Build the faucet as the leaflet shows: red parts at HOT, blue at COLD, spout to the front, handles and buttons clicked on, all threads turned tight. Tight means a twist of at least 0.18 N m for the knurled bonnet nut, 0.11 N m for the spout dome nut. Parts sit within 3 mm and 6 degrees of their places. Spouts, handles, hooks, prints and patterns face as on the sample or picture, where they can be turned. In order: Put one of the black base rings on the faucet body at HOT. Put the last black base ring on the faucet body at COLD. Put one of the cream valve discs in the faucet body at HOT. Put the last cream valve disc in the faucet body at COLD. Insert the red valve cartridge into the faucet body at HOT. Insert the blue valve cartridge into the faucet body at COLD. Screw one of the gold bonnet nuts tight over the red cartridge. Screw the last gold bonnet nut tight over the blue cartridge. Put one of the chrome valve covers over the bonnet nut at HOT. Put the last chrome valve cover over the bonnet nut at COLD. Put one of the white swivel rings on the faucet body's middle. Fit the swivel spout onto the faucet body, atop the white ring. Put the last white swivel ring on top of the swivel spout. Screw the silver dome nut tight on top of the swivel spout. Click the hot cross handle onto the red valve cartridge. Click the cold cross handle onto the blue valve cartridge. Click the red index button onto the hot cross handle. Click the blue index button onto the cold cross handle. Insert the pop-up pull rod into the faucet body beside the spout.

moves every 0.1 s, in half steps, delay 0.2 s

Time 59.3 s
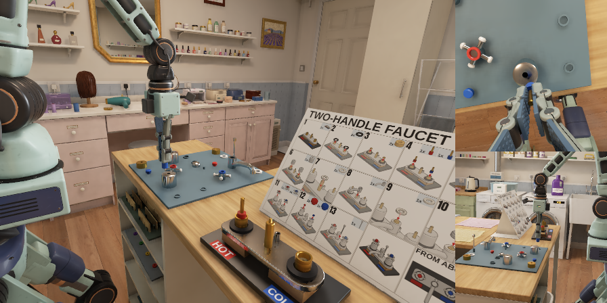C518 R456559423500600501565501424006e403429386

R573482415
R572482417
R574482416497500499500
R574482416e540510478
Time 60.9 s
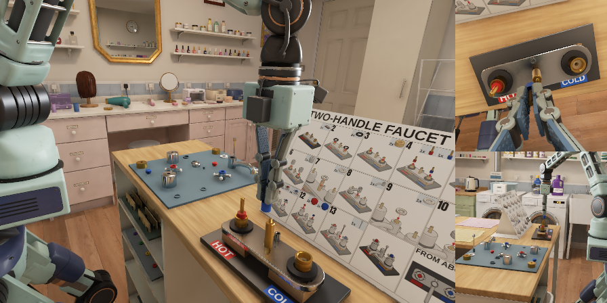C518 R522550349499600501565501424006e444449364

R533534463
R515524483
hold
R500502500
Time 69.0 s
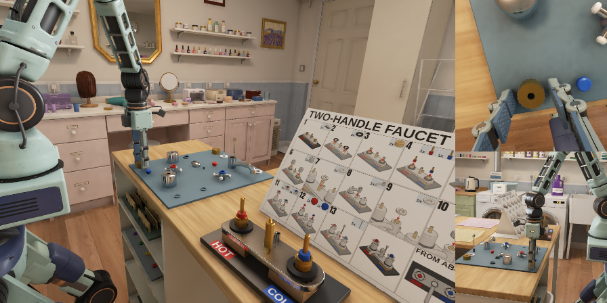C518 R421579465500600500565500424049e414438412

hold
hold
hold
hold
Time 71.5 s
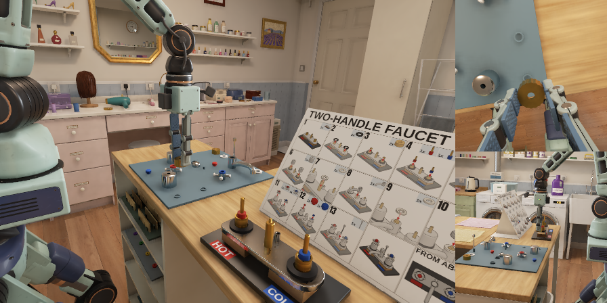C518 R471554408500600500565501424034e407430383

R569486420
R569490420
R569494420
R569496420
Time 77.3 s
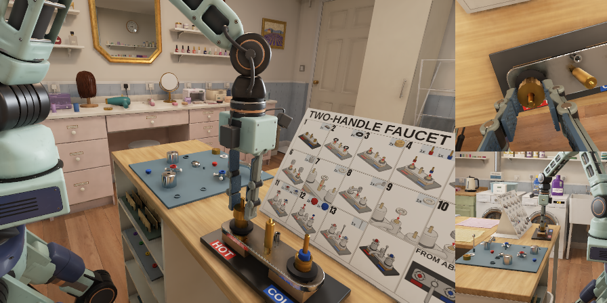C518 R507563366500600500565500424034e436442371

hold
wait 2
R500500500
R497502499
R499502498
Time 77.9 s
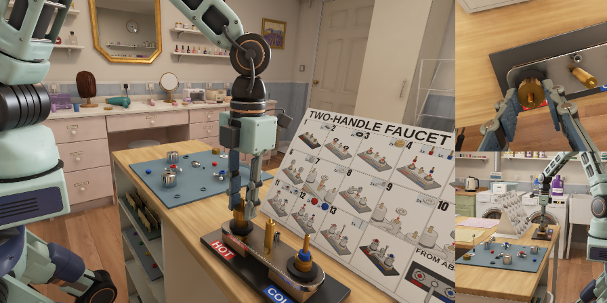C518 R507563366500600500565500424034e436442371

R501502497
R503500498
hold
R506498501
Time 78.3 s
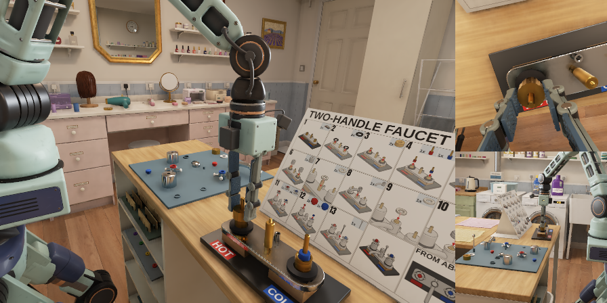C518 R507564366500600500565500424034e436442371

R504498502
R502498503
R501498504
R499498503
R498498501
hold
R500498500
R501500502
R501504502
R501506502
hold
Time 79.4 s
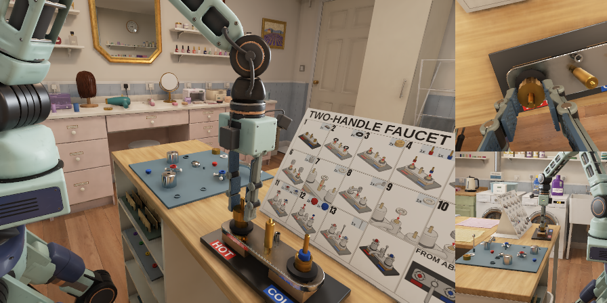C518 R507564366500600500565500424034e436442371

hold
R501506502500532500500
R501506502500566500500
R501506502500588500500
R501508502502600499500
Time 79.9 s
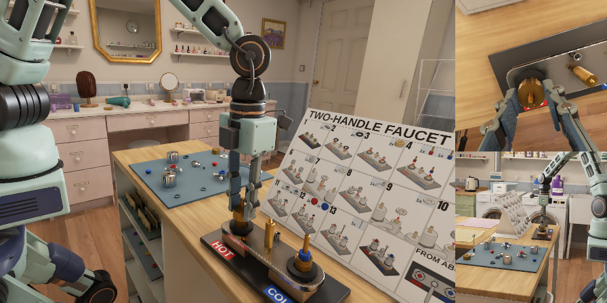C518 R507564366500600500552500414034e436442373

R501506502502606499500
R501506502500610500500
R501506502500610500500
R501506502502608499500
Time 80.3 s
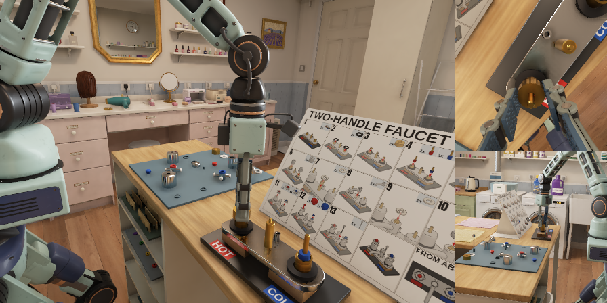C518 R507564366500600500480500402034e437442378

R502506503502608499500
R502506503502606499500
R502506503502608499500
R502506503502610499500
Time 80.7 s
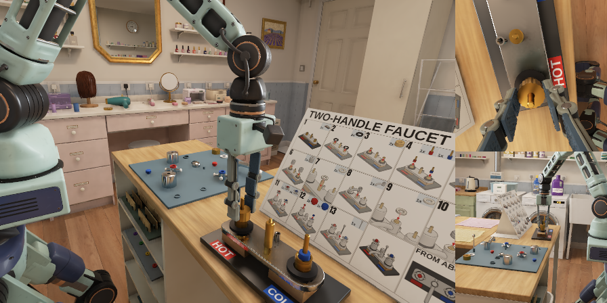C518 R507564366500600500415500447034e438443384

R502506503502610499500
R502506503500608500500
R504506502499608498500
R504506502499608498500
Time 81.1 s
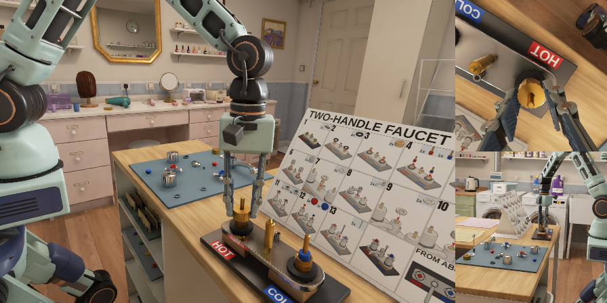C518 R507564366499600500403499526034e439445391

R504506502500608500500
R504506502499608498500
R504506502499608498500
R503506501500604500500
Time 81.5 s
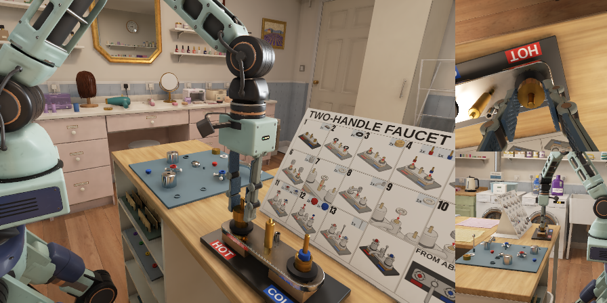C518 R507564366499600500452500588034e440447398

R503506501499582498500
R503506501499556498500e503506512
R503506501500528500500
hold
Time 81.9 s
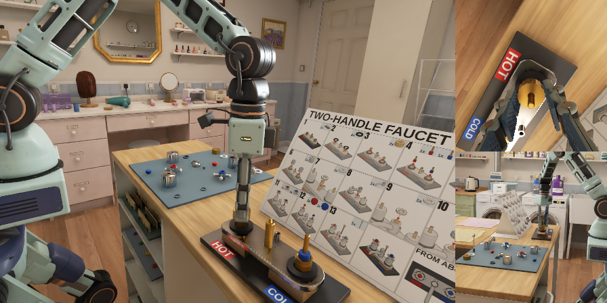C518 R507564366500600500517500599034e441449403

R503506501500502500500
hold
R500500500500500500500
hold
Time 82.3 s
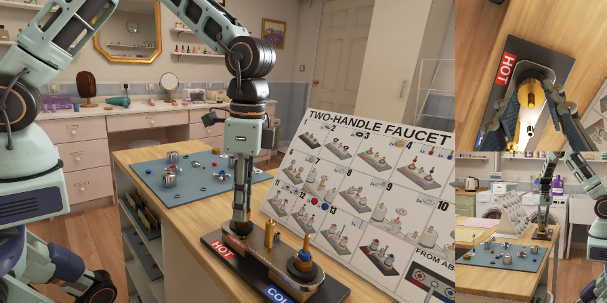C518 R507564366500600500524500597034e442449403

hold
hold
R502500499500500500510
hold
hold
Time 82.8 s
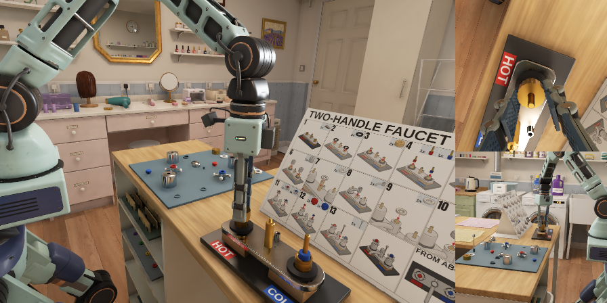C518 R507564366500600500524500597034e441449403

hold
R498502501500498500500
R501504502500476500500
R501504502500446500500
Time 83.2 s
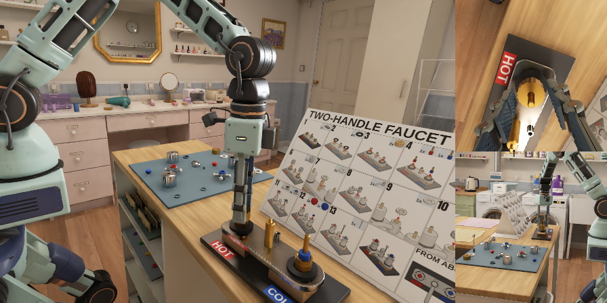C518 R507564366500600500524500597045e441449402

R503502501500420500500
R500500500500404500500
R500500500500398500500
R500500500500396500500
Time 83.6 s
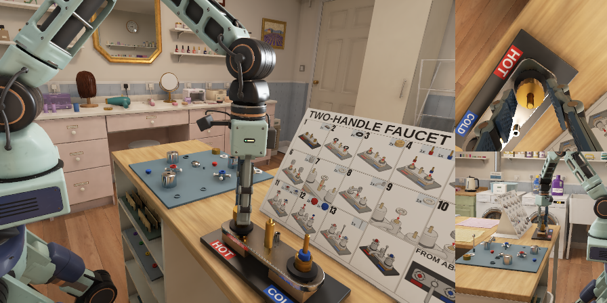C518 R508565366500600500478500598045e441447398

R500500500500396500500
R499498498500396500500
R499498498500396500500
R500500500500396500500
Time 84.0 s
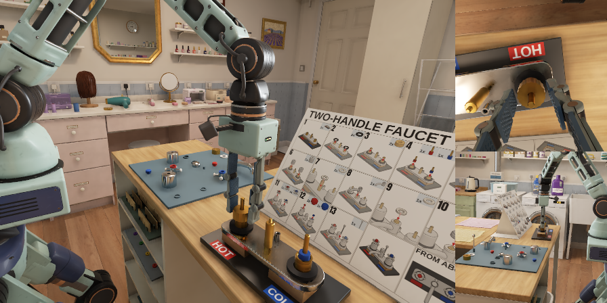C518 R508565366500600500415500553045e439445391

R500500500500398500500
R500500500500398500500
R500500500500396500500
R500498500500396500500
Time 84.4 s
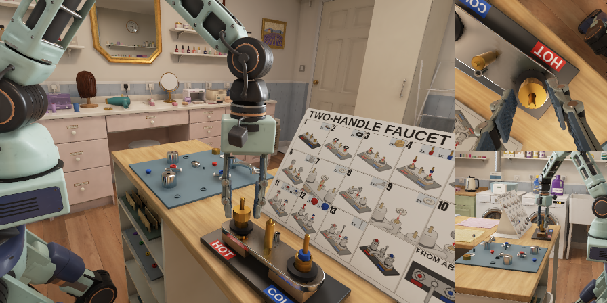C518 R508564366500600500403500477045e438443385

R500498500500396500500
R500500500500396500500
R500500500500398500500
R500500500498398501500
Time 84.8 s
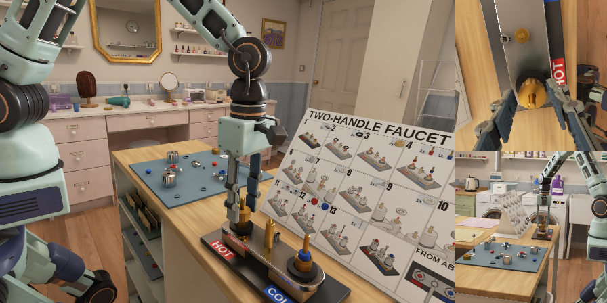C518 R508564366500600500448500415045e437443379

R498500501498396501500
R498500501500396500500
R499498498500398500500
R499498498500396500500
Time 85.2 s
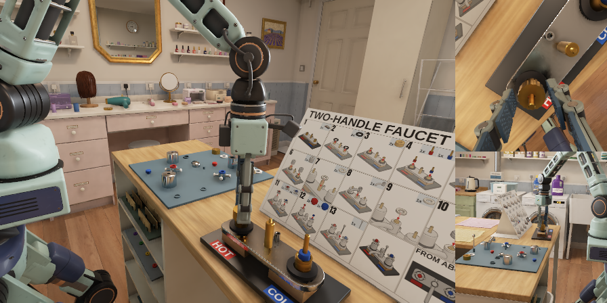C518 R508564366500600500523500403045e437442374

R500500500500396500500
R500500500500396500500
R500500500498394501500
R500500500498396501500
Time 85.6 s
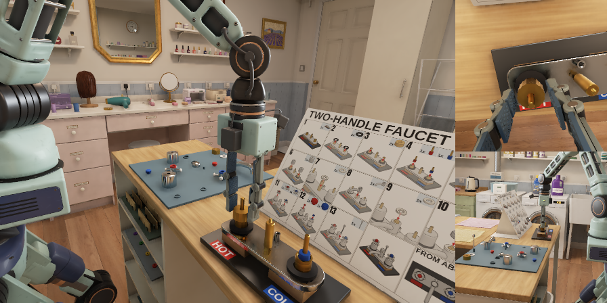C518 R507564366500600500585500448045e436442369

R500500500500398500500e498504468
R500500500500396500500
R500500500500394500500
R501500502500396500500
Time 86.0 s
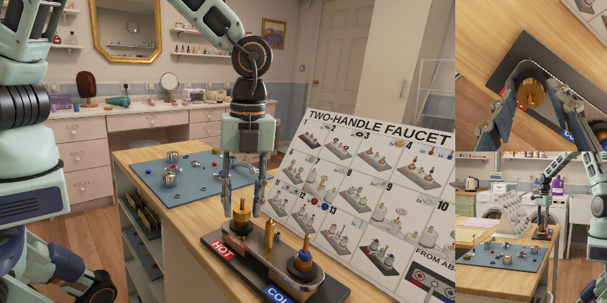C518 R507564366500600500597500524045e435443363

R500500500500398500500
R499500498500398500500
R500500500500418500500
R500500500500444500500
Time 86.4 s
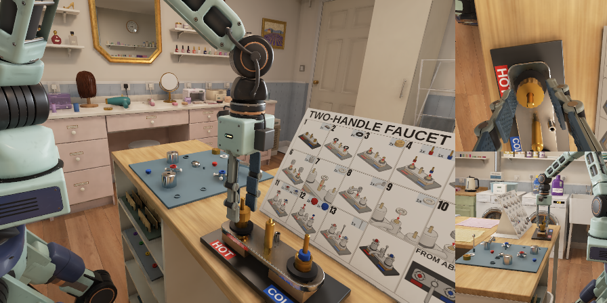C518 R507564366500600500550500586045e435444357

R500500500500470500500
hold
hold
R500500500500500500483
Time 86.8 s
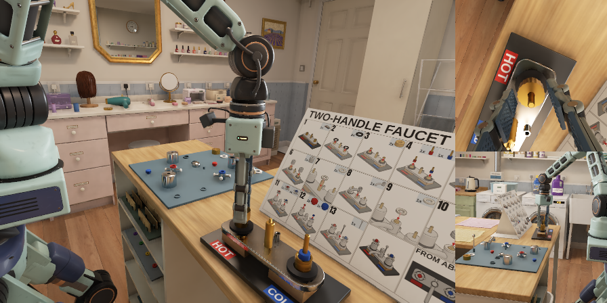C518 R507564366500600500516500599045e435445355

hold
hold
hold
hold
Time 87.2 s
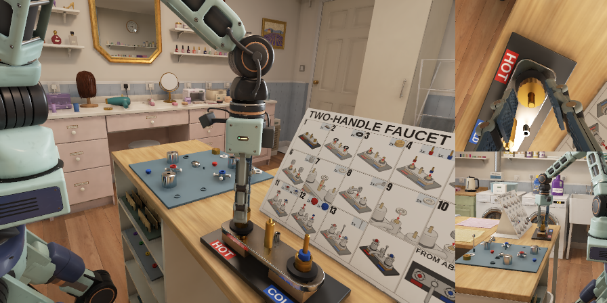C518 R507564366500600500516500599035e435445355

hold
R500500500500502500500
R500500500500526500490
R500500500500556500500
